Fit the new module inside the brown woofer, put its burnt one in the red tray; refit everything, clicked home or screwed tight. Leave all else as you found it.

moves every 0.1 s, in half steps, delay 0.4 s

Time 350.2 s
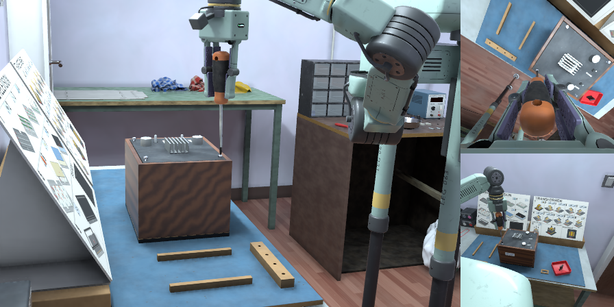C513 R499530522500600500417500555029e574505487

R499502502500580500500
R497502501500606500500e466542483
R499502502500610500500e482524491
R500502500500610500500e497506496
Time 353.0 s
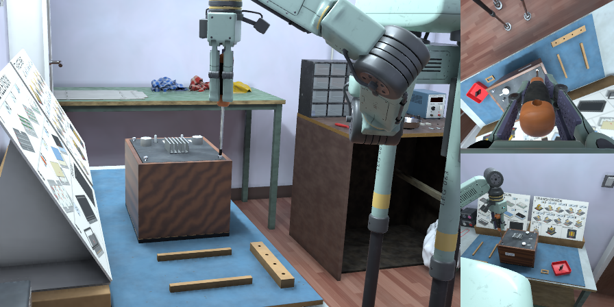C513 R500532522500600500479500402029e569513484

R500492500500474500500
R500492500500442500500e525464513
R500496500500412500500e537450519
R501498503500398500500e526464516
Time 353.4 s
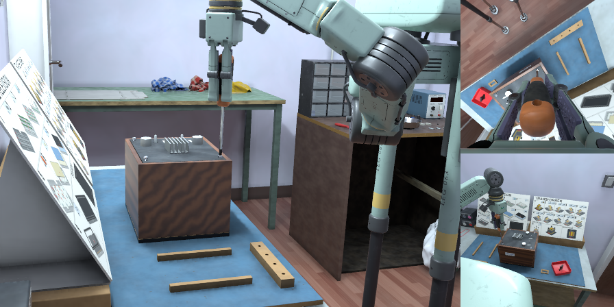C513 R500532523500600500475500403029e569513484

R501498503499396502500e512484506
R499500502499396502500e504496502
R500500500500394500500e498502499
R500500500500396500500e496506498
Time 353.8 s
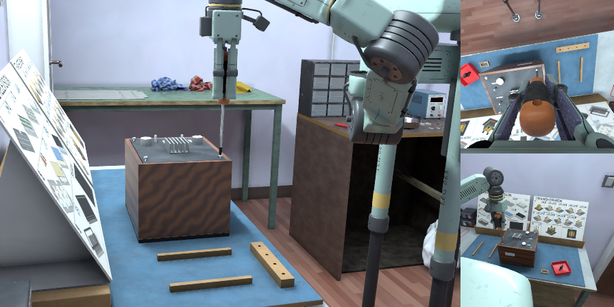C513 R500531523501600500524500403029e573507486

R497498501500394500500e498502499
R497498501500392500500e499498502
R497498501500394500500e498502499
R500500500500394500500e504496502
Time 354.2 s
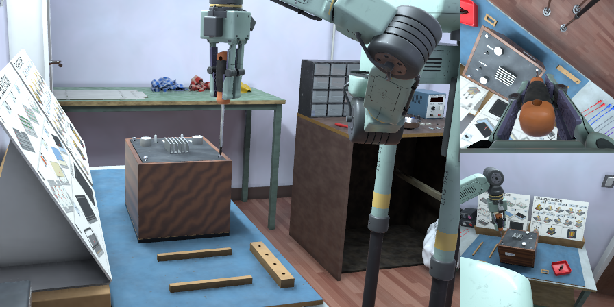C513 R500531523500600500589500455029e575505487

R500500500500394500500e505492503
R500500500500394500500e502498501
R498500499500396500500e496504498
R498500499500396500500e498502499
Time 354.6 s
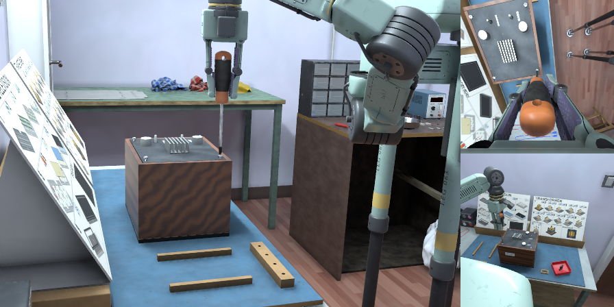C513 R499530523500600500598500521029e574505487

R498498499500394500500e500498500
R501500498500394500500e498502499
R501500498498394499500e496504498
R501500498498396499500e500500500
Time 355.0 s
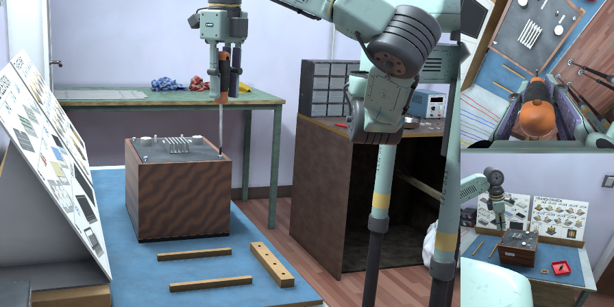C513 R499531523500600500554500584029e575504487

R498498499500396500500e502498501
R500500500500394500500e498504499
R501500498500392500500e504498502
R501500498500394500500e505494503
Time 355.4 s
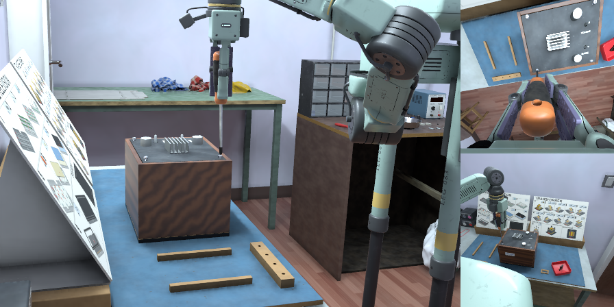C513 R499531523500600500470500595029e574505487

R501500498500400500500e501502498
R500506500500422500500e499504497
R500510500500458500500
R502506501498520499500
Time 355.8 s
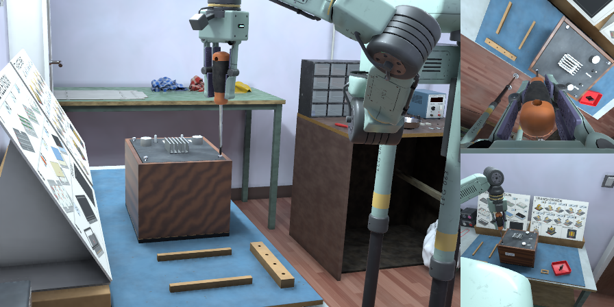C513 R499531522500600500416500555029e575505487

R499502502500578500500e482528486
R497502501500606500500
R500502500500610500500e483526489
R500502500500610500500e497508496
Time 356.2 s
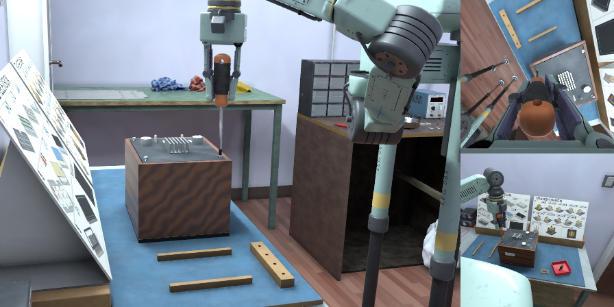C513 R499532522500600500401500514029e575504487

R500502500500612500500e500502500
R499502502501610498500e498502499
R499502502501608498500e502498501
R499502502500612500500e504496502
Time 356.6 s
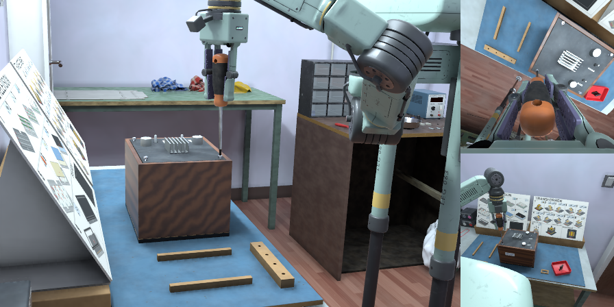C513 R499532523499600500446500584029e571510485

R502502501500612500500e501502498
R502502501500610500500e501502498
R500502500500610500500e502498501
R500502500500612500500e496506498
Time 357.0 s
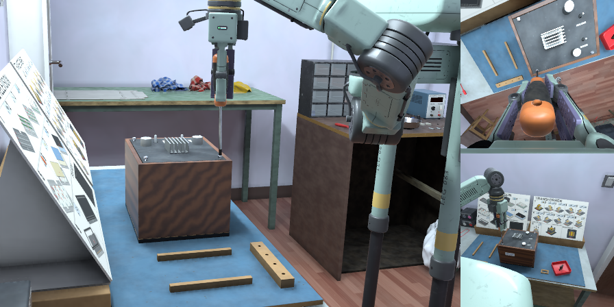C513 R499532523500600500515500599029e571510485

R500502500500610500500e495508497
R500502500500612500500e500500500
R500502500500612500500e504498500
R501502498500610500500e501502498
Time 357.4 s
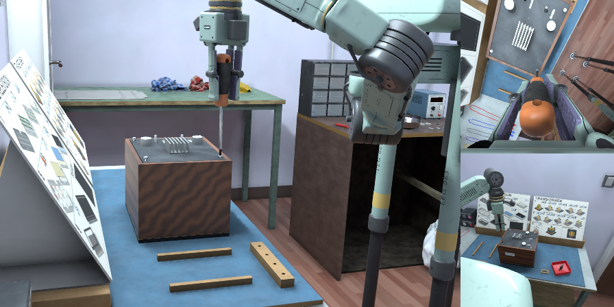C513 R499532523500600500587500549029e571511484

R501502498500612500500e499504497
R501502498500610500500e502498501
R500502500500612500500e504496502
R500502500500610500500e502500501
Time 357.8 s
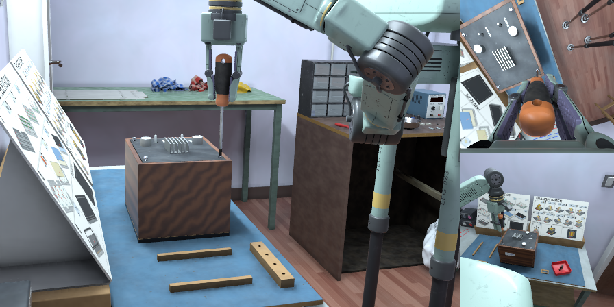C513 R500532523500600500598500479029e571511484

R500502500500612500500e498504499
R501502498500610500500e490518493
R498502499500602500500e490516493
R498502499500566500500
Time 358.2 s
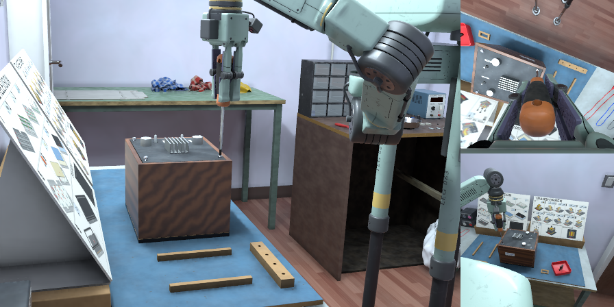C513 R500532523500600500552500414029e571511484

hold
hold
hold
R500496500500490500500
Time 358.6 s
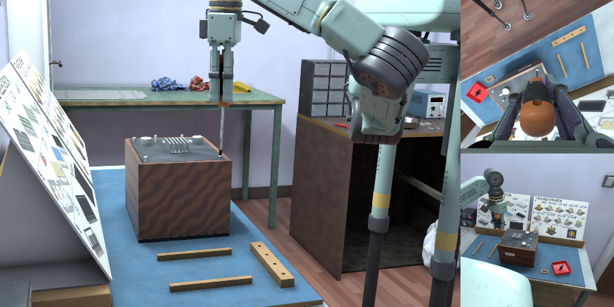C513 R500532523501600500476500403029e569513484

R500492500500474500500e512480508
R500492500500442500500e525464513
R502494501500412500500e535452520
R501498503499398502500e526466516
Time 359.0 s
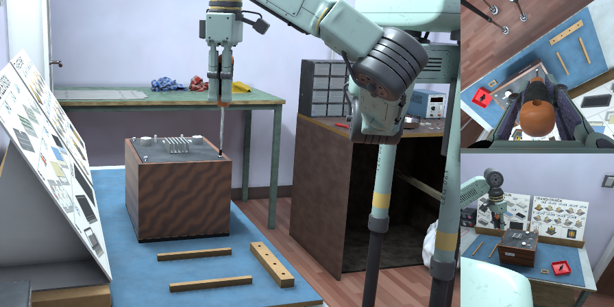C513 R500532523500600500477500403029e569513484

R499500502499394502500e514484507
R497500501502394501500e504496502
R500500500502396501500e498502499
R500498500500394500500e497506496
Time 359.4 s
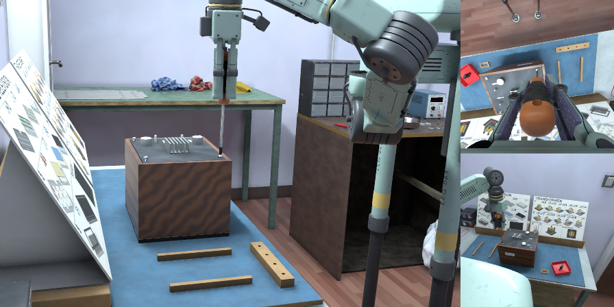C513 R500531523501600500523500403029e573507486

R499498502500396500500e497500501
R499500502500396500500e499496502
R500500500500394500500e501496503
R498500499500396500500e501494503
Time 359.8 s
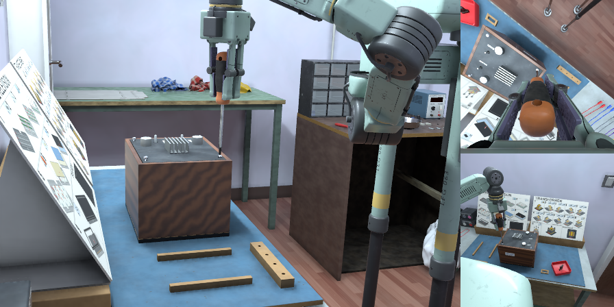C513 R500531523500600500585500447029e575505487

R498500499500394500500e501496503
R498498499500394500500e498502499
R500500500500396500500e496504498
R500500500500394500500e498500499
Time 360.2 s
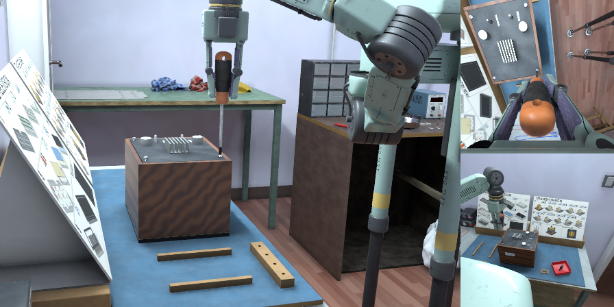C513 R499531523500600500595500531029e575504487

R498500499500392500500e500498500
R499500497500392500500e496502500
R501500498500394500500e496506498
R500500500500396500500e498502499
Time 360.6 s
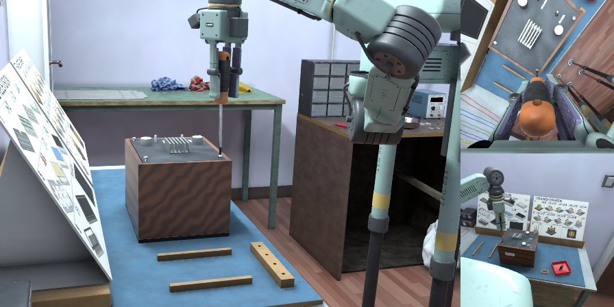C513 R499531523500600500555500584029e575505487

R500498500500396500500e501496503
R501498498500396500500e504496502
R501500498500394500500e504496502
R501500498500394500500e502496501
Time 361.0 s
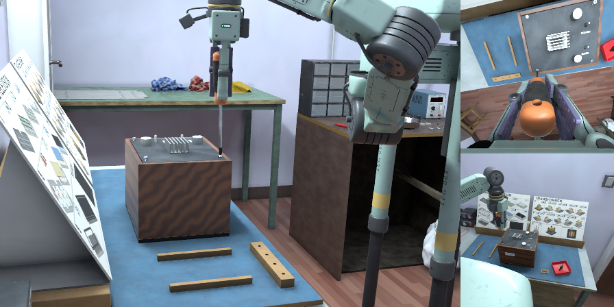C513 R499531523500600500479500598029e574505487

R501500498500400500500e496504498
R500506500500422500500e499504497
R500510500500454500500
R500508500500520500500
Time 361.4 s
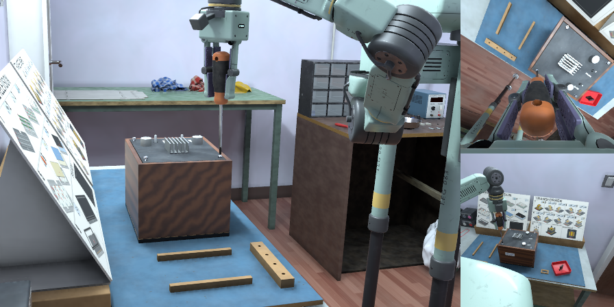C513 R499531522500600500412500547029e575504487

R499502502500576500500e481528488
R499502502500602500500
R499502502500610500500e482524491
R500502500500612500500e495508497
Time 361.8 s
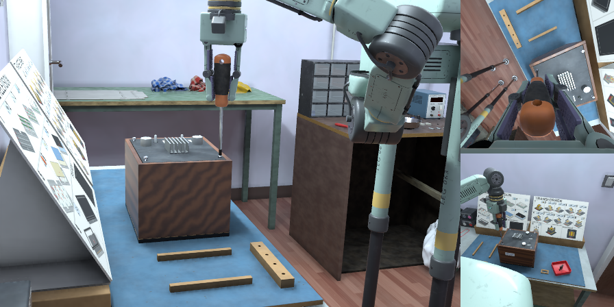C513 R499532522500600500401500513029e575504487

R500502500500610500500e498502499
R500502500500608500500e498502499
R499502502501606498500e498502499
R499502502500608500500e496504498
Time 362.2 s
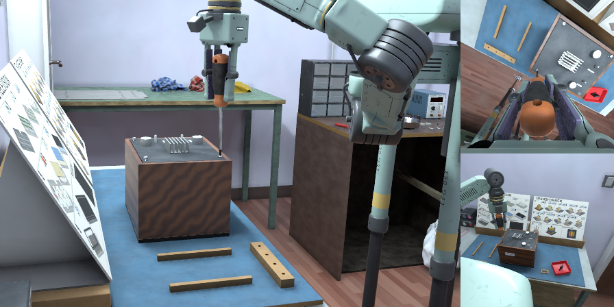C513 R499532523500600500444500583029e571510485

R500502500500610500500e498502499
R500502500500610500500e504498500
R502502501500608500500e505494503
R502502501500606500500e496506498
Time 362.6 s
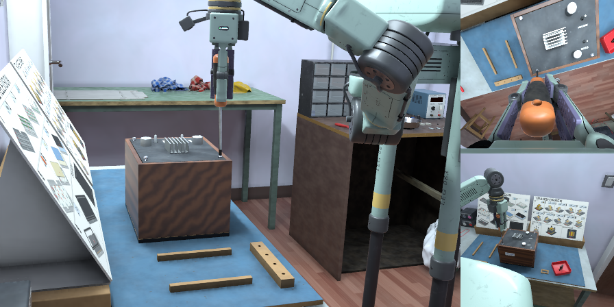C513 R499532523500600500519500598029e571511484

R500502500500606500500e496506498
R500502500500606500500e500500500
R500502500500608500500e503500499
R500502500500606500500e501502498
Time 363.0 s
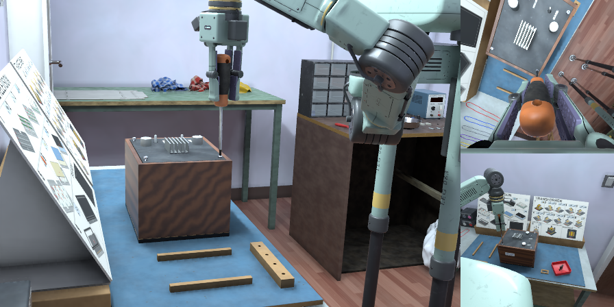C513 R499532523499600500584500554029e571511484

R501502498500602500500e506494501
R500502500500564500500e510490503
R500502500
hold
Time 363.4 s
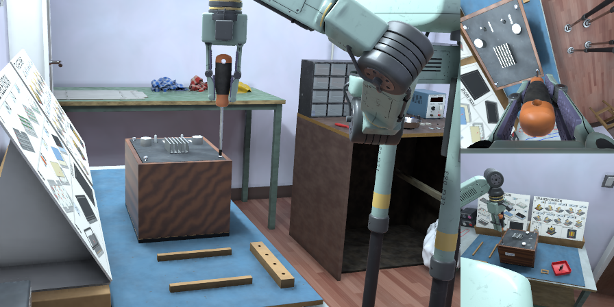C513 R500532523500600500599500488029e571511484

hold
R500502500500532500500
R500502500500562500500e497508496
R501502498500574500500e506496501
